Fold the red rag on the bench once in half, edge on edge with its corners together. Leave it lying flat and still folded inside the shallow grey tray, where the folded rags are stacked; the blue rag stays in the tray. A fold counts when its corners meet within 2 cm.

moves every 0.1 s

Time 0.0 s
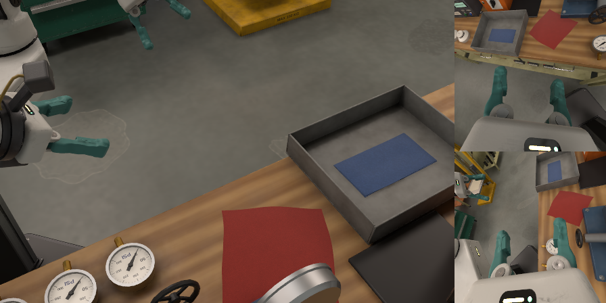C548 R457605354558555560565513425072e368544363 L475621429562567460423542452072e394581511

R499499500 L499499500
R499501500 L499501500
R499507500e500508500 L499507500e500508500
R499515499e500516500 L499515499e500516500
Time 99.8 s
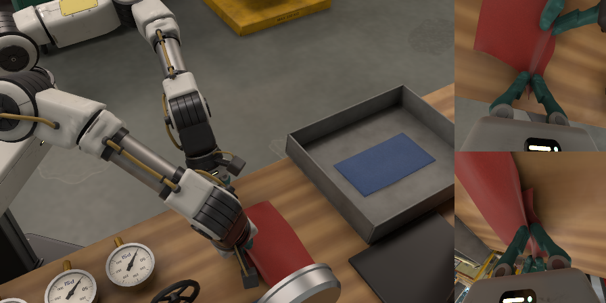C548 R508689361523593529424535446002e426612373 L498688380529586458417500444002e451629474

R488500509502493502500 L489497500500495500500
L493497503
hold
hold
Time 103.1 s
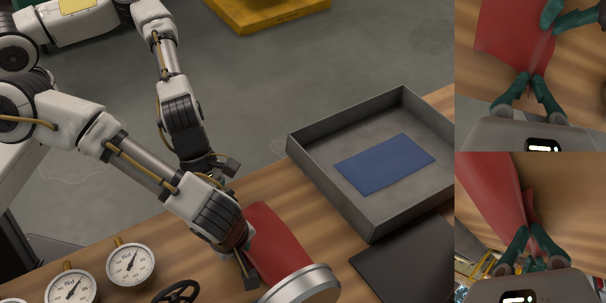C548 R507689360521593529425535444002e426612372 L496688379530586459419500441002e451627473

hold
hold
hold
hold
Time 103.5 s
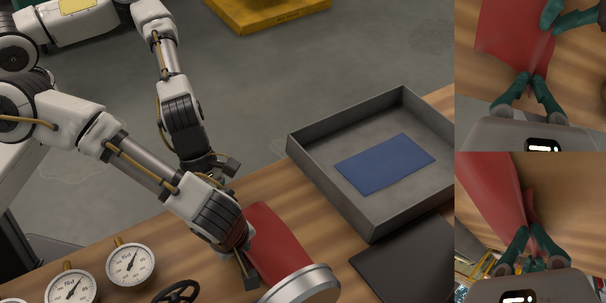C548 R507689360521593529425535444002e426612372 L496688379530586459419500441002e451627473

hold
hold
hold
hold
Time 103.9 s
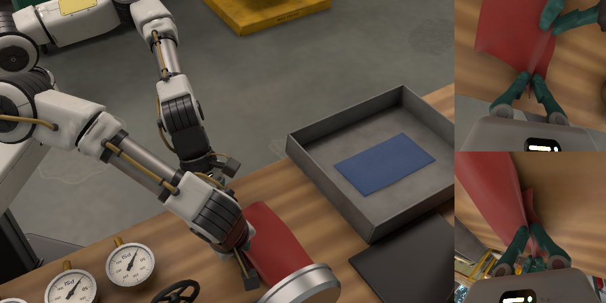C548 R507689360521593529425535444002e426612372 L496688379530586459419500441002e451627473

hold
hold
hold
hold
hold
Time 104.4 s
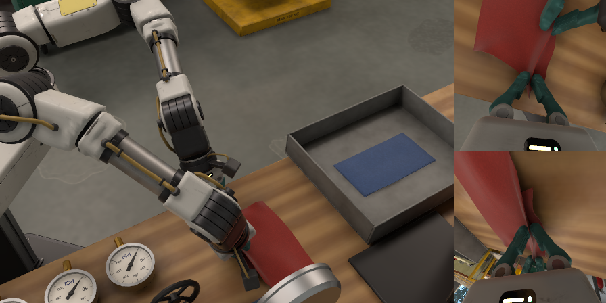C548 R507689360521593529425535444002e426612372 L496688379530586459419500441002e451627473

hold
hold
hold
hold
hold
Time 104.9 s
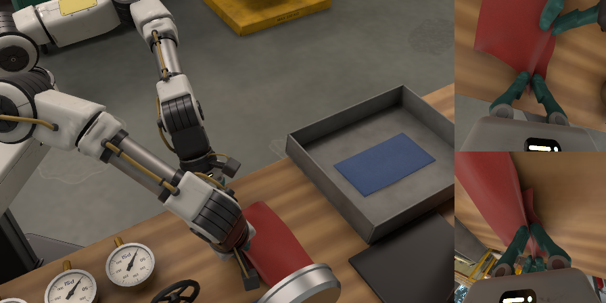C548 R507689360521593529425535444002e426612372 L496688379530586459419500441002e451627473

hold
hold
hold
hold
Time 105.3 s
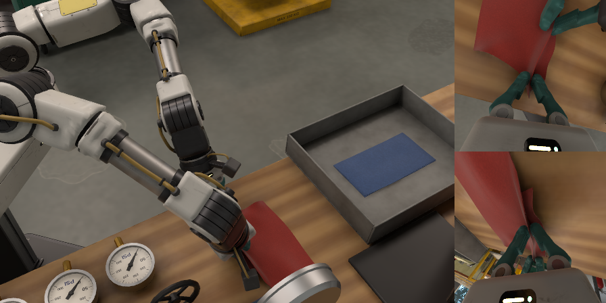C548 R507689360521593529425535444002e426612372 L496688379530586459419500441002e451627473

hold
hold
hold
hold
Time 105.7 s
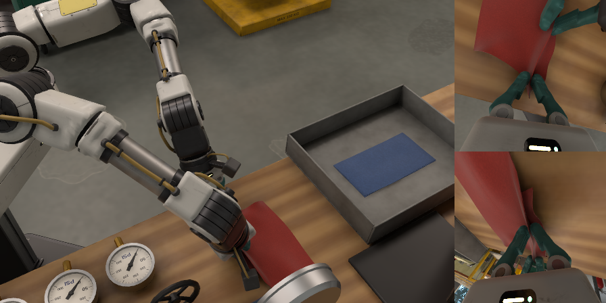C548 R507689360521593529425535444002e426612372 L496688379530586459419500441002e451627473

hold
hold
hold
hold
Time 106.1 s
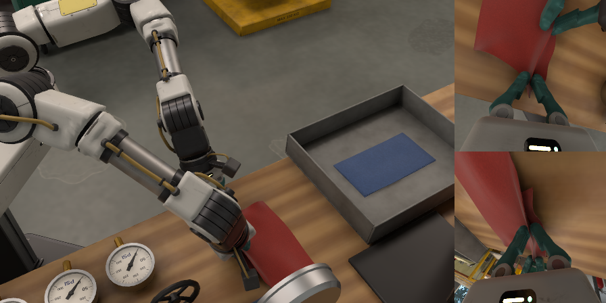C548 R507689360521593529425535444002e426612372 L496688379530586459419500441002e451627473

hold
hold
hold
hold
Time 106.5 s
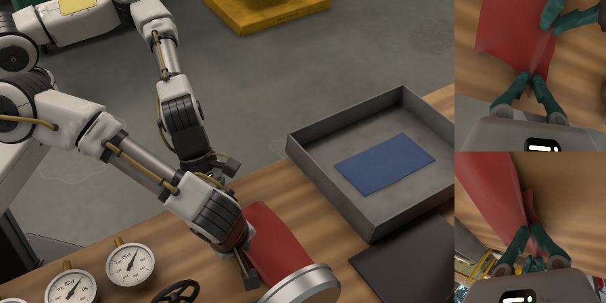C548 R507689360521593529425535444002e426612372 L496688379530586459419500441002e451627473

hold
hold
hold
hold
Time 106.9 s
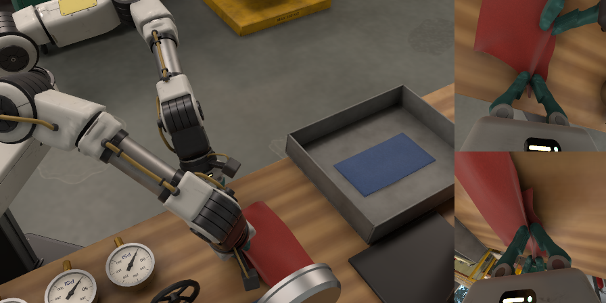C548 R507689360521593529425535444002e426612372 L496688379530586459419500441002e451627473

hold
hold
hold
hold
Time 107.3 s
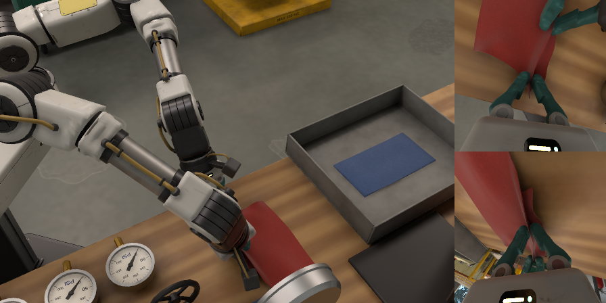C548 R507689360521593529425535444002e426612372 L496688379530586459419500441002e451627473

hold
hold
hold
hold
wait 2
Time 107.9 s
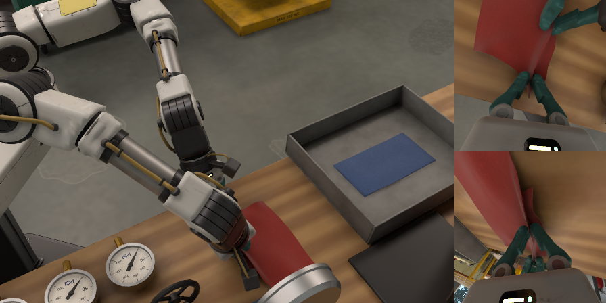C548 R507689360521593529425535444002e426612372 L496688379530586459419500441002e451627473

hold
hold
hold
hold
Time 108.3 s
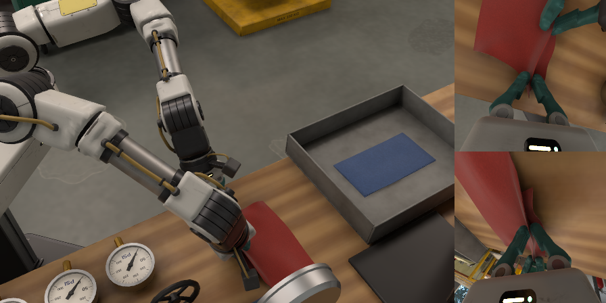C548 R507689360521593529425535444002e426612372 L496688379530586459419500441002e451627473

hold
hold
hold
hold
hold
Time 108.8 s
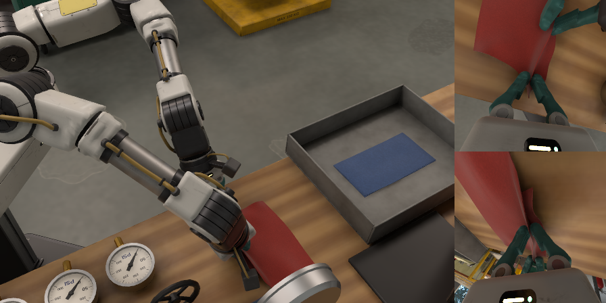C548 R507689360521593529425535444002e426612372 L496688379530586459419500441002e451627473

hold
hold
hold
hold
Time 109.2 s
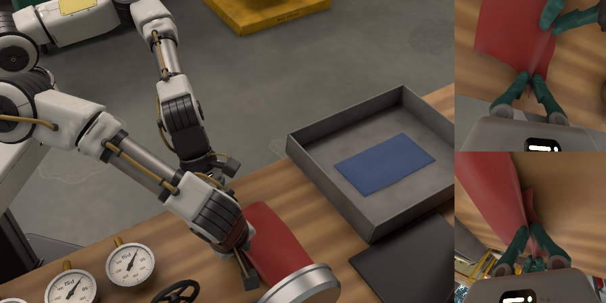C548 R507689360521593529425535444002e426612372 L496688379530586459419500441002e451627473

hold
hold
hold
hold
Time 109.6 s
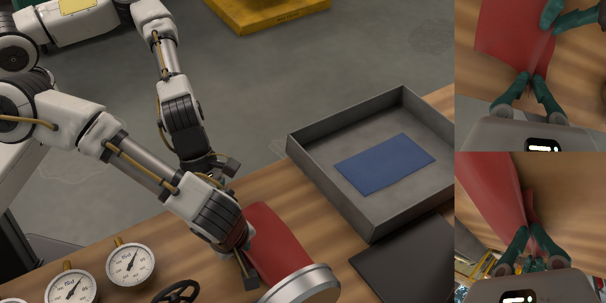C548 R507689360521593529425535444002e426612372 L496688379530586459419500441002e451627473

hold
hold
hold
hold
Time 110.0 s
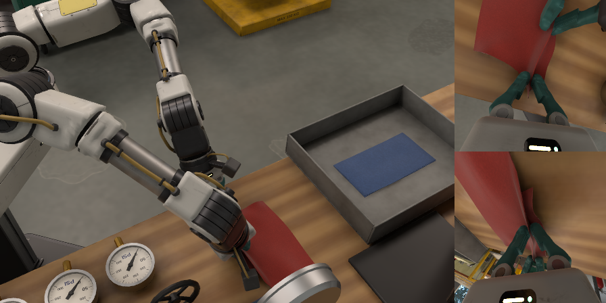C548 R507689360521593529425535444002e426612372 L496688379530586459419500441002e451627473

hold
hold
hold
hold
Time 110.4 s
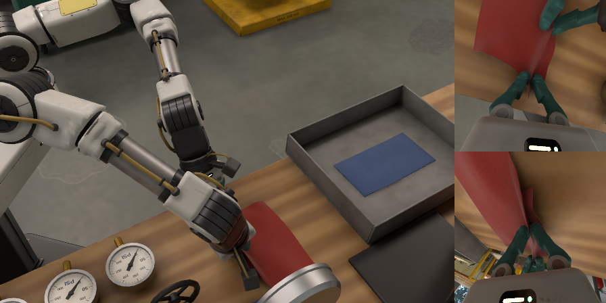C548 R507689360521593529425535444002e426612372 L496688379530586459419500441002e451627473

hold
hold
hold
hold
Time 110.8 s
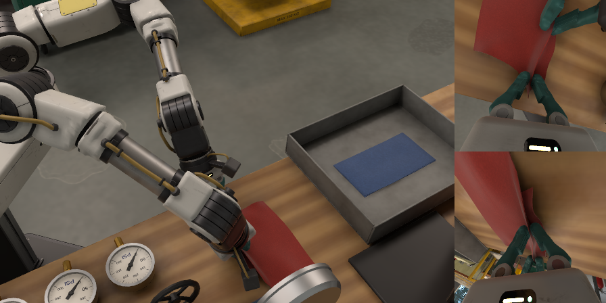C548 R507689360521593529425535444002e426612372 L496688379530586459419500441002e451627473

hold
hold
hold
hold
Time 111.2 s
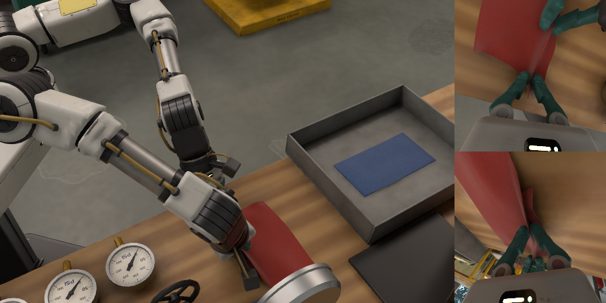C548 R507689360521593529425535444002e426612372 L496688379530586459419500441002e451627473

hold
hold
hold
hold
hold
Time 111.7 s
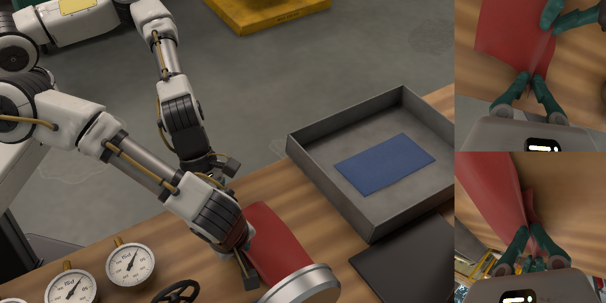C548 R507689360521593529425535444002e426612372 L496688379530586459419500441002e451627473

hold
hold
hold
hold
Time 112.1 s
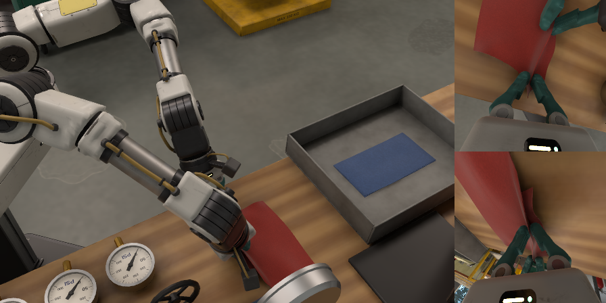C548 R507689360521593529425535444002e426612372 L496688379530586459419500441002e451627473

hold
hold
hold
hold
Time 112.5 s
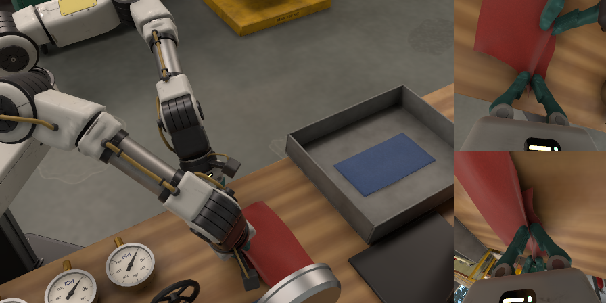C548 R507689360521593529425535444002e426612372 L496688379530586459419500441002e451627473

hold
hold
hold
hold
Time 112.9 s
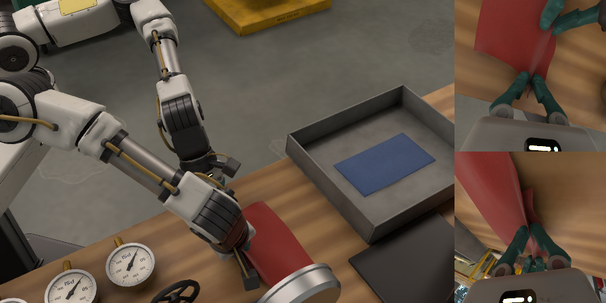C548 R507689360521593529425535444002e426612372 L496688379530586459419500441002e451627473

hold
hold
hold
hold
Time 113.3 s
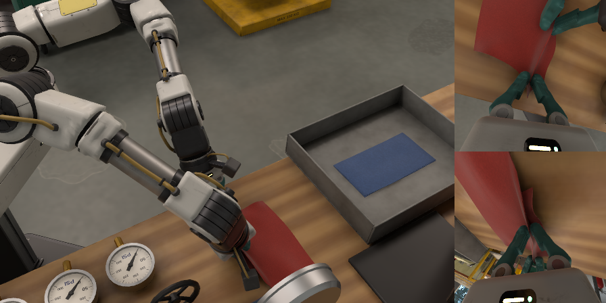C548 R507689360521593529425535444002e426612372 L496688379530586459419500441002e451627473

hold
hold
hold
hold
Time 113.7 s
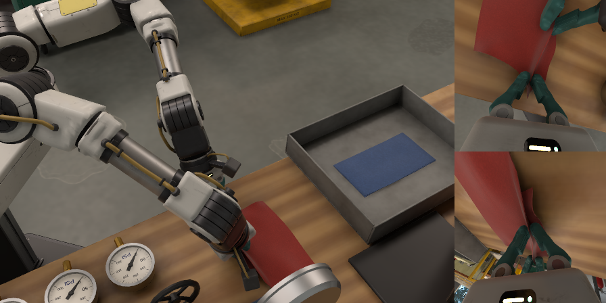C548 R507689360521593529425535444002e426612372 L496688379530586459419500441002e451627473

hold
hold
hold
hold
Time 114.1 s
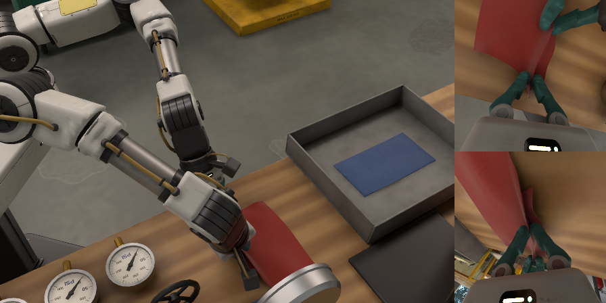C548 R507689360521593529425535444002e426612372 L496688379530586459419500441002e451627473

hold
hold
hold
hold
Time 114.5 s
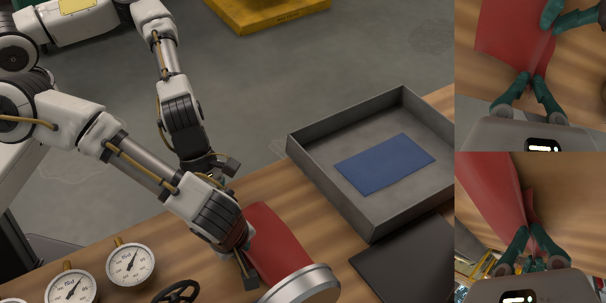C548 R507689360521593529425535444002e426612372 L496688379530586459419500441002e451627473

hold
hold
hold
R498500515502505501500 L505497511500506500500
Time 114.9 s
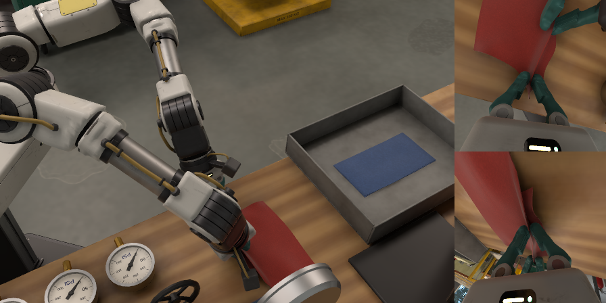C548 R507689360522593529425535444002e426612372 L496688379529586459419500442002e451627473

R503500518502511501500 L514498517500512500500
R507500520502513502500 L519498520500514500500
R508500520502513501500 L521498520500515500500
R509500518501513501500 L522498518500515500500
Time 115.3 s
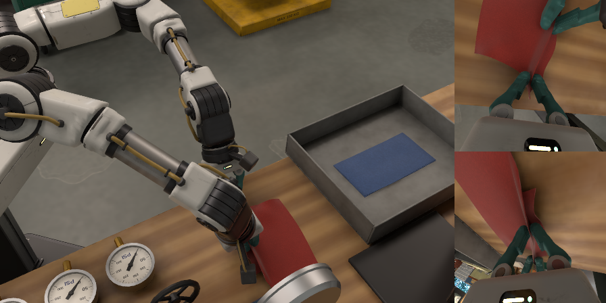C548 R512689363526593525415535461002e426614375 L505688384520586454409500459002e451632475

R510500517501514501500 L523498517500515500500
R511500517501514500500 L524498516501514500500
R512500516502513500500 L526498514501514500500
R512500515502513500500 L527498513500514500500
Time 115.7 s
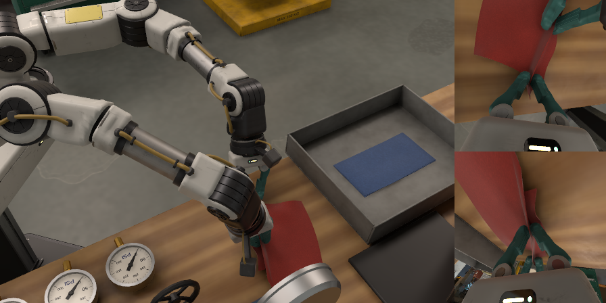C548 R517689365530593519409534477002e427618377 L514688387511587451403500477002e453639470

R513500515501513500500 L527498512500514500500
R514500513501514500500 L527498510500515499500
R513500512501513500500 L525499509500514499500
R508500512502508499500 L516499509500508500500
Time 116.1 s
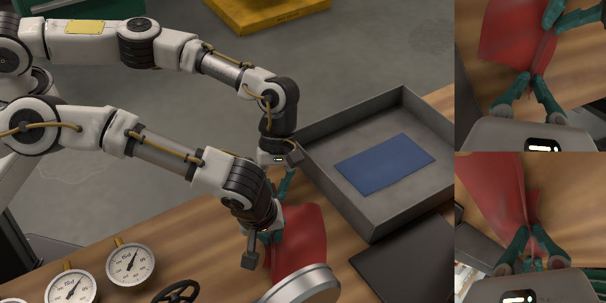C548 R523689366533594512406533497002e429625376 L526688388500586449400499499002e455642455

hold
hold
R500500512
hold
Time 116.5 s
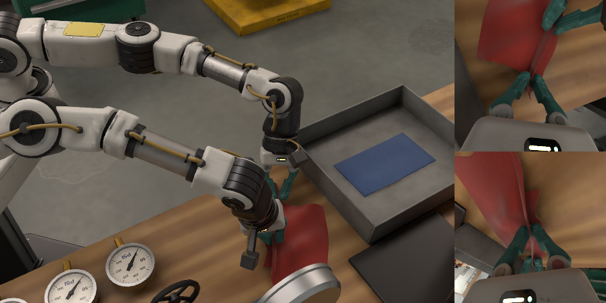C548 R523689366533594512406534499002e430625376 L526688388499586449400499500002e456642451

hold
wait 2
R500500514 L501499512
R500500515 L501499513
R500500515 L501498513
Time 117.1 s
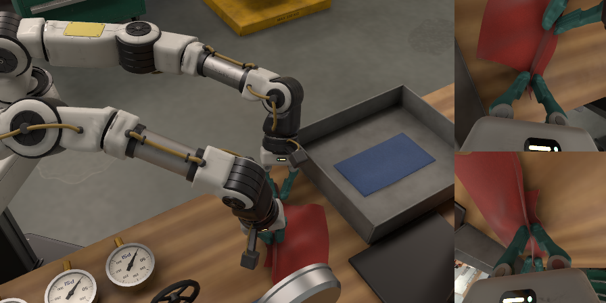C548 R523689366533594512406534499002e430626377 L526688388499586449400499500002e456642451

R499500515 L501498513
hold
hold
hold
R499500517 L501498513
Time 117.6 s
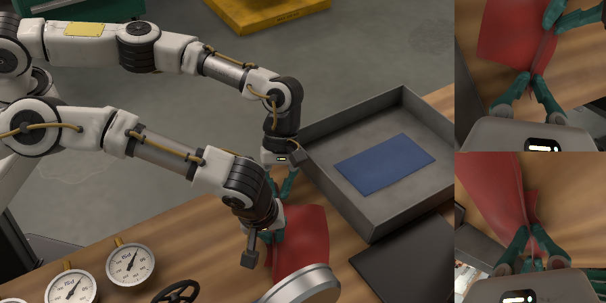C548 R523689366533594511406534499002e430625377 L526688388499586449400499500002e456642452

R499500520 L501498515
R499499521 L501498515
hold
hold
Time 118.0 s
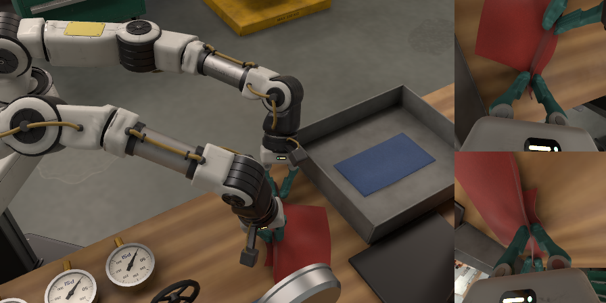C548 R523689367533594511406534499002e429625378 L526688389499586449400499500002e456642453

hold
hold
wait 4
R499499520 L501498516
R499499521502498500500 L501498518
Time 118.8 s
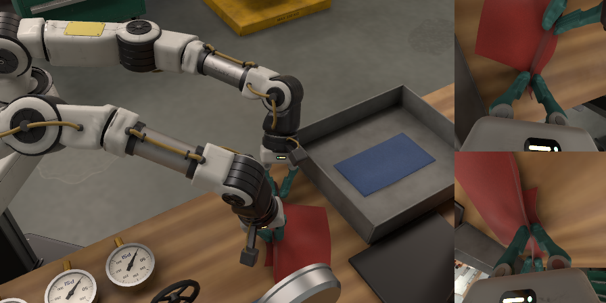C548 R523689367533594511406534499002e429625378 L526688389499586449400499500002e456642453

R499499521 L502498518
L501498516
hold
L501498512501500499500
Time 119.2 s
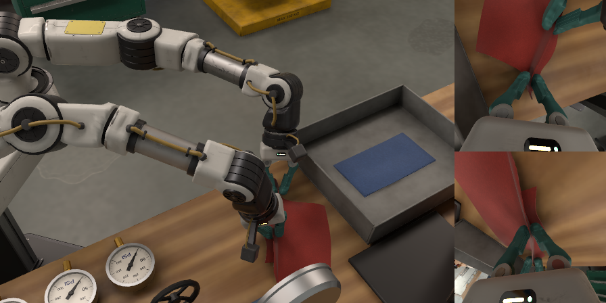C548 R523689369533594511406534499002e429625378 L526688391499586449400499500002e455642455

hold
hold
R498499517 L501498514
R498499518 L500498516
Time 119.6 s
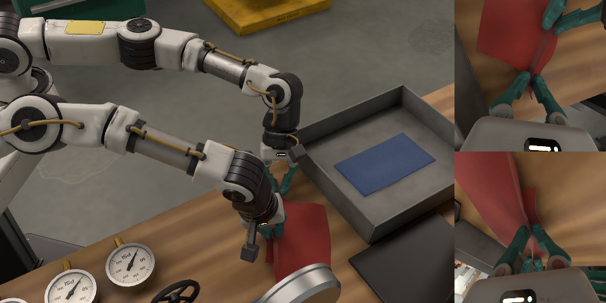C548 R523689369533594511406534499002e429625379 L526688391499586449400499500002e456642455

R497499519 L500498517
R497499521 L500498517
R497499522 L500498518
R497499522 L500498519
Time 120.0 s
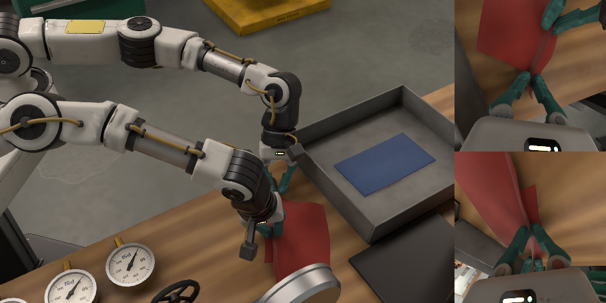C548 R523689369533594511406534499002e429625380 L526688392499586449400500500002e455642457

R497499522 L501498519
hold
hold
hold
R494498520502494500500 L495498516501495500500
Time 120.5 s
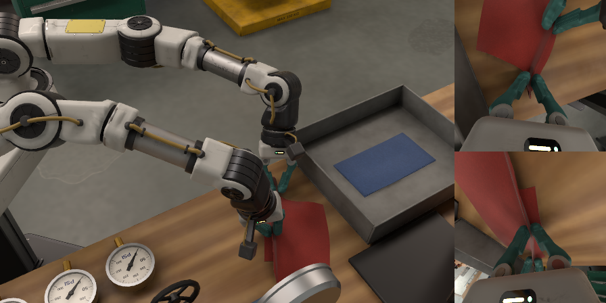C548 R523689370533594511406534499002e429624380 L526688392499586449400499500002e455643458

R490499520502490500500 L488498516501492500500
R487499519503489500500 L483497515501490499500
R487498518503489500500 L483497514501490499500
R487499517502488500500 L483498513501490500500
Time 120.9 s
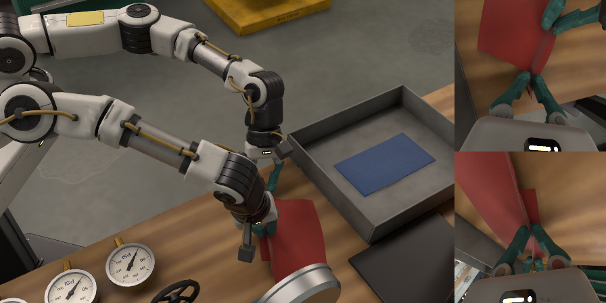C548 R519689370533593515407534488002e427620381 L519688392506586449401500488002e453641469

R486499516502488501500 L483498512501490501500
R486498516502489501500 L482498512501490501500
R488499502499491500500 L482497505499492500500
R493501492 L489500494500495500500
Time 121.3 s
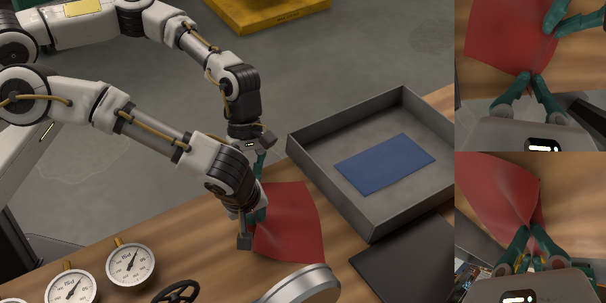C548 R515688376530593520410534475002e426616382 L513688397513586451403500475002e450638478

R497502489501498501500 L496500491
R499501492 L499499494
R499500498500500500500 L499499500
R499499501 L498499503
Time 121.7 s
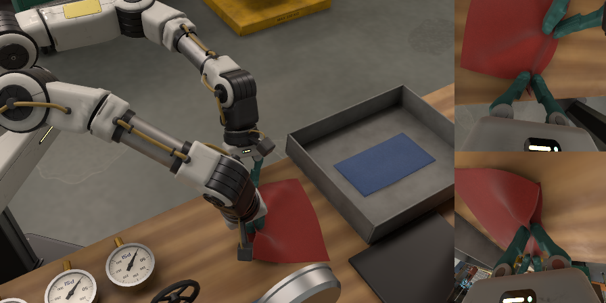C548 R514689373529593522410534472002e426616380 L512688394514586451404500472002e450638476

R499499502 L498499503
R499499501 L499499503
hold
hold
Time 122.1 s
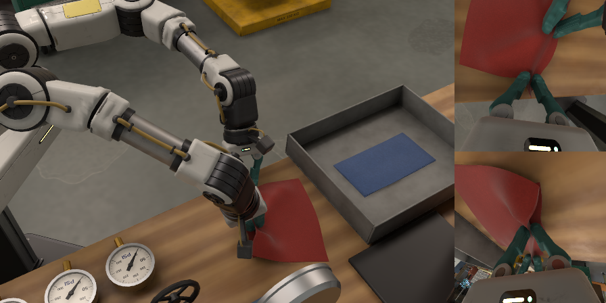C548 R514689374529593522410534472002e426617381 L512688395514586451404500472002e450638477

L499498500500500500512
hold
hold
hold
hold
